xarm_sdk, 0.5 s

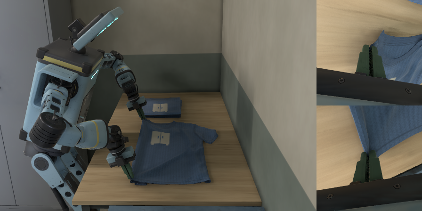R 342 -349 45, 34 0 -94, 94 -2 34, 3. L 348 298 50, 36 -1 -93, 93 -1 36, 3. Base. Camera 529 -1630 831, -4 94 -34, 100 3 -3
right.set_servo_cartesian([342.2, -349.2, 45.5, 160.0, -0.7, 88.8])
right.set_gripper_position(27)
left.set_servo_cartesian([347.7, 298.2, 50.4, 158.8, 0.2, 89.0])
left.set_gripper_position(25)
base.move(0.0, 0.0, 0.0)

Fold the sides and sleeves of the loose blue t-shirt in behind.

right.set_servo_cartesian([318.4, -348.8, 27.1, 160.6, -0.2, 88.3])
right.set_gripper_position(10)
left.set_servo_cartesian([324.9, 298.1, 32.0, 159.7, 0.2, 89.1])
left.set_gripper_position(13)
base.move(-0.2, 0.1, 0.0)
